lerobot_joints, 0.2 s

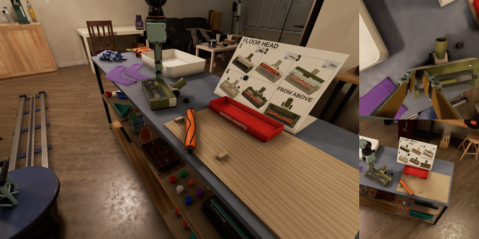R joints 11 53 87 0 40 -158, 895 -172 83, 0 0 -100, -55 -84 0, 26. Torso joints 143. Base. Camera 486 -966 391, 47 68 -56, 83 -56 1
{"j1.pos": 11.1, "j2.pos": 52.5, "j3.pos": 87.0, "j4.pos": -0.3, "j5.pos": 40.4, "j6.pos": -157.8, "grip.pos": 15, "t1.pos": 143.1, "forward.pos": 0.0, "left.pos": 0.0, "turn_left.pos": 0.0}

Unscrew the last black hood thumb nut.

{"j1.pos": 11.1, "j2.pos": 52.5, "j3.pos": 87.1, "j4.pos": -0.3, "j5.pos": 40.4, "j6.pos": -167.3, "grip.pos": 21, "t1.pos": 143.1, "forward.pos": 0.0, "left.pos": 0.0, "turn_left.pos": 0.0}
